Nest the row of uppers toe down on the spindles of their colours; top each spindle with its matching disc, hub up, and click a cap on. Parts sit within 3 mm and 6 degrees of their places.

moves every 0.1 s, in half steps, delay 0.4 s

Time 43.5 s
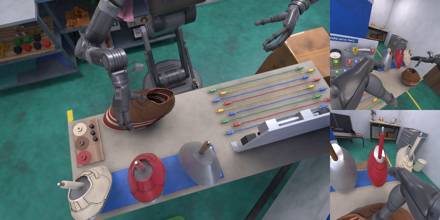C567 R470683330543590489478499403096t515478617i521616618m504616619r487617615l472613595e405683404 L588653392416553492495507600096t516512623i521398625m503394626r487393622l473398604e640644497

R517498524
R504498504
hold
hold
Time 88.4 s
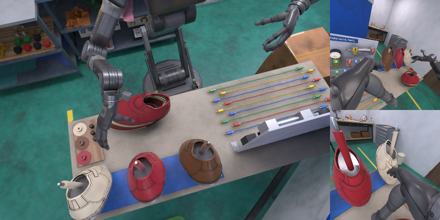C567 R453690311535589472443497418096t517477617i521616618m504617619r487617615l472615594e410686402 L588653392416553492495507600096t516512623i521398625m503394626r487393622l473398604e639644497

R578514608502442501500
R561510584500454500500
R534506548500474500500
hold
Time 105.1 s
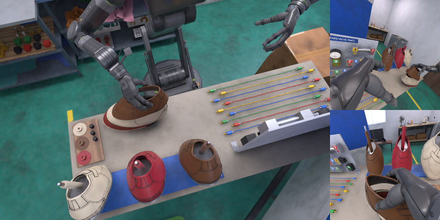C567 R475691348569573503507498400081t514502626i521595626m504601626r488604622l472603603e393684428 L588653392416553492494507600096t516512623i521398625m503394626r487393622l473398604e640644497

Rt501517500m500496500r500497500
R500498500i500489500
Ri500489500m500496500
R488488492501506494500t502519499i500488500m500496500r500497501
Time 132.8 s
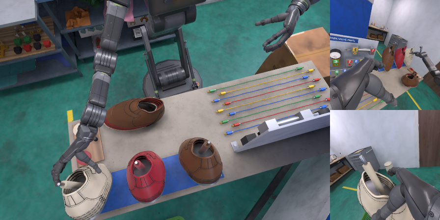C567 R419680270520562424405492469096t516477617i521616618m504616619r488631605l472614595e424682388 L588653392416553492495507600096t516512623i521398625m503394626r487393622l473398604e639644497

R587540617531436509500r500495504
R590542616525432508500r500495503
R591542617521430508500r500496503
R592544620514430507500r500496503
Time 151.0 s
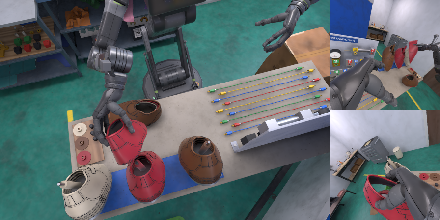C567 R461641287541539417409520464067t516506625i521586626m504590625r488593622l472590609e431672378 L588654392416553492494507600096t516512623i521398625m503394626r487393622l473398604e639644497

R513568469508504520500e523502498
R505564485t501522498m500492499r500497500l500501500e510516507
R499556497500500500500
R498552499
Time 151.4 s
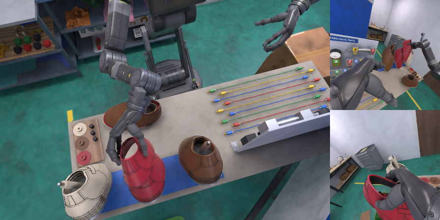C567 R470652274524551417403503474064t515507625i521584625m504588625r488590622l472588610e442668373 L588654392416553492494507600096t516512623i521398625m503394626r487393622l473398604e640644497

R498548499496500498500
R498548499494500499500
R497548501492500498500
R498548499493498496500t497524498m500494500l500501500
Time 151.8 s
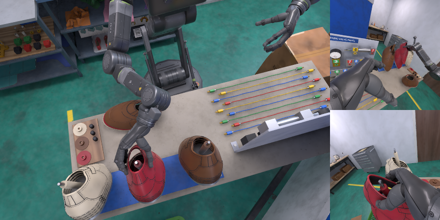C567 R471664271520553418403498476062t517508625i521583626m504586625r488589621l472588610e444671375 L588654392416553492494507600096t516512623i521398625m503394626r487393622l473398604e640644497

R498540499493498496500t497525498i500488499m500494500r500498500
R498538499495500497500
R498528499495500497500t496528498r500498501l501500500
R498530499496500498500t496524499i500488499m500492499r500498501
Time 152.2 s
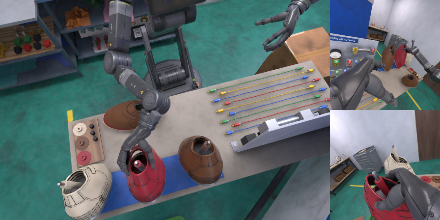C567 R471671271520549415403498476069t518502624i521584626m504588625r488590621l472589609e443676378 L588653393416553492494507600096t516512623i521398625m503394626r487393622l473398604e639644497

R499528497t498510501i500494500m500496500r500498500l500499500
Rt499500500i500499500m500498500r500498500
Rt499500500i499499500m500499500r500499500l499500500
R501510498t498502500i499500500m499500500r499500500
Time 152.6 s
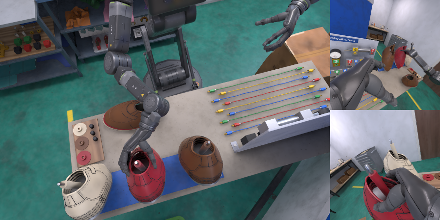C567 R471676271521545413403498475076t518498624i521587625m504592626r488595621l473593608e442679380 L588653393416553492494507600096t516512623i521398625m503394626r487393622l473398604e639644497

Rt498502500i499501500m499501500r499501500l500502499
Rt498500500i500503500m499503500r499503500l500503499
R500502500t496495500i500513500m499509500r500505500l501507497
Rt495490498i500519497m499516499r500512499l500511494
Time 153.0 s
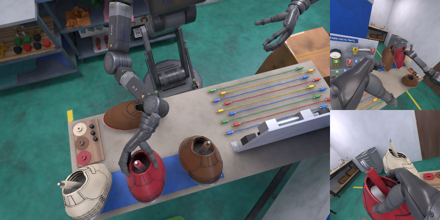C567 R471679270521544413403497475083t520493623i522589625m505593625r488596621l472592608e442680380 L588653392416553492495507600096t516512623i521398625m503394626r487393622l473398604e639644497

Rt495484493i499520494m500521495r500519494l499519488
Rt499482489i499513493m500514493r500517494l500513492
Rt499493495i500511494m500506495r500508496l500507495
Rt500501499r500501499l500503497
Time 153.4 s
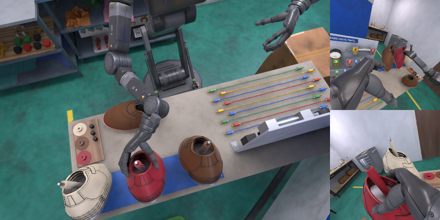C567 R471679270521545413403497475096t518489623i522600626m504600626r488601621l473598606e442680380 L588653392416553492494507600096t516512623i521398625m503394626r487393622l473398604e639644497

R497498510505500498500t502504502
R494502530523500498500t502503502e487494498
R488508555544496497500i500504497e476492499
R485512580562484493500t499501500i500504497e465492503
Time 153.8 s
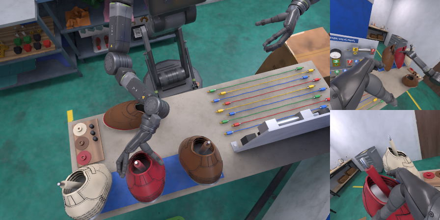C567 R471680270521545413403498476096t515473615i521613621m504617619r488618616l473611597e442680380 L588654392416553492494507600096t516512623i521398625m503394626r487393622l473398604e640644497

R484520595571470488500i500504497e455496509
R484526604569454483500e442502518
R485532606561440481500e429510530
R486536609546428480500e418518548
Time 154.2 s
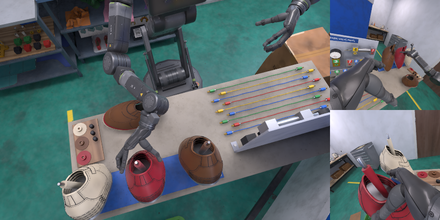C567 R470681276522557421403503475096t516477618i521615620m504616619r488617616l472614595e440679380 L588654392416553492494507600096t516512623i521398625m503394626r487393622l473398604e640644497

R488540610529422483500
R490546614512416486500
R493550613496416494500
R498552611480418504500
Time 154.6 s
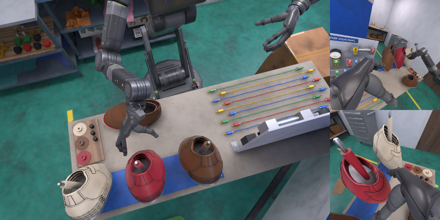C567 R469688299549581467418530452096t515478617i521615620m504616619r488617616l472614595e426681386 L588654392416553492494507600096t516512623i521398625m503394626r487393622l473398604e639644497

R503552606469422513500
R506554604461428521500
R506550595457438523500
R507544580461452525500
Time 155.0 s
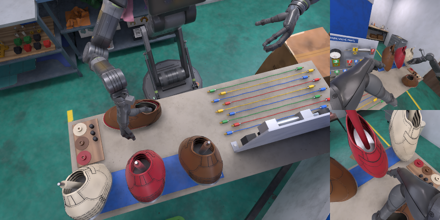C567 R468697322562578503457537418096t515478617i521615620m504616619r488617616l472614595e408686404 L588653392416553492494507600096t516512623i521398625m503394626r487393622l473398604e639644497

R507530557470466521500
R504516529
hold
R499500497500500500500
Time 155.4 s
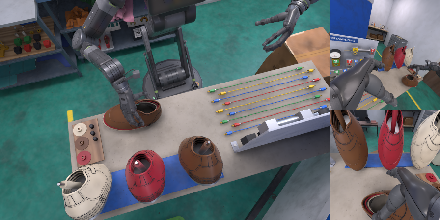C567 R468708342547588506497509400096t515478617i521615620m504616619r488617616l472614595e396686423 L588653392416553492495507600096t516512623i521398625m503394626r487393622l473398604e639644497

hold
R501500498
R503520499
R504544500
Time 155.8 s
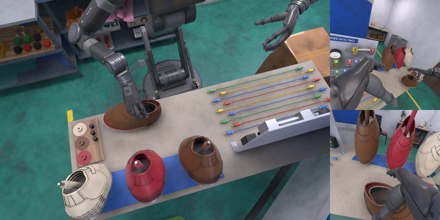C567 R469711348540591502507499400096t515478617i521615620m504616619r488617616l472614595e394685426 L588653393416553492494507600096t516512623i521398625m503394626r487393622l473398604e639644497

R505560503501498498500
R506560501
R506548501
R504534500i500497501m500499501r500498501l500499501
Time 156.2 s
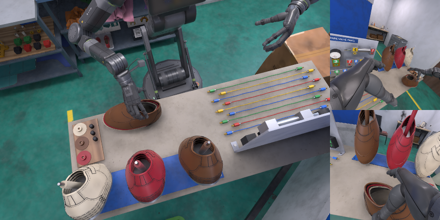C567 R469713347540591502507499400096t515478617i521615620m504616619r488617616l472614595e395687427 L588653392416553492494507600096t516512623i521398625m503394626r487393622l473398604e639644497

R502518501t500504502i500486505m500495503r500494503l500496504
Rt500504503
Rm500495503r500495503l500495504
Ri500503499m500495503r500496503l500496503
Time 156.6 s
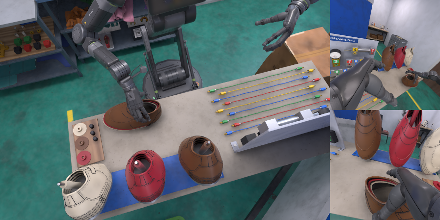C567 R471724348541591502508499400096t515478617i521615620m504616619r488617616l472614595e397690430 L588653392416553492494507600096t516512623i521398625m503394626r487393622l473398604e639644497

Rt500503502m500495503r500496502l500493505
Rt500505503m500495502r500495502l500494504
Rt500506503m500495501r500495501l500495503
Rt500507502m500495500l500501500
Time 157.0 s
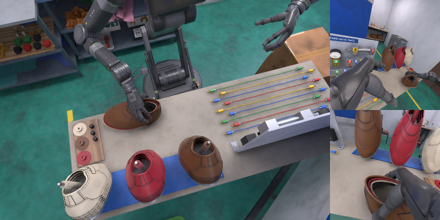C567 R471725348541591502508499400096t515482620i521599626m504611623r488611619l472609599e397690431 L588653392416553492494507600096t516512623i521398625m503394626r487393622l473398604e639644497

Rt500502501m500495500r499499500
Rm500495500
Rt500499500m500494500
Rt500512503i500499500m500499500r500498501l500499501
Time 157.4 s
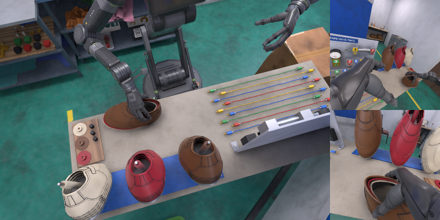C567 R471725348541591502508499400096t515486623i521602625m504605625r488606621l472603603e397690431 L588653392416553492494507600096t516512623i521398625m503394626r487393622l473398604e639644497

Rt500521504i500495501m500498500r500497501
Rt500528504i500492502m500495501r500496501
R499494497501500498500t500524503m500492501r500495501
R499490497i500494501r501494501
R499484497501500494500t499521503
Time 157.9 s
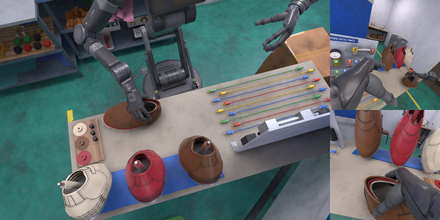C567 R471726348541591502508499400096t515490624i521600626m504602625r487606621l472604603e397690431 L588653392416553492494507600096t516512623i521398625m503394626r487393622l473398604e639644497

R498476499500500491500
R496470500500500487500l500501500
R494462499501500485500
R490454497503500481500
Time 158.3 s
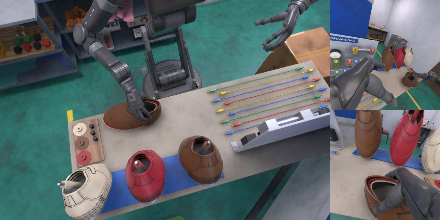C567 R471725348542591503508499400091t516493624i521598627m504601625r487606621l472604603e397690431 L588653392416553492494507600096t516512623i521398625m503394626r487393622l473398604e639644497

R489450499502500479500r500495501l500498501
R487448498503500477500
R485446499503500477500
R479452496503500477500m501495500r500496501l499499501
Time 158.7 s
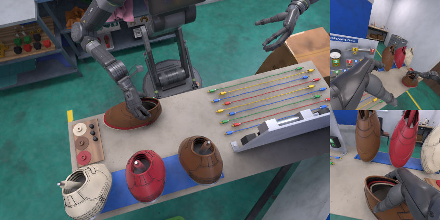C567 R470718348550587503508499400087t515495625i521596627m504600626r488604622l472603603e393686432 L588653393416553492494507600096t516512623i521398625m503394626r487393622l473398604e639644497

R477460497502500479500
R483474498501500485500
R492488498
hold
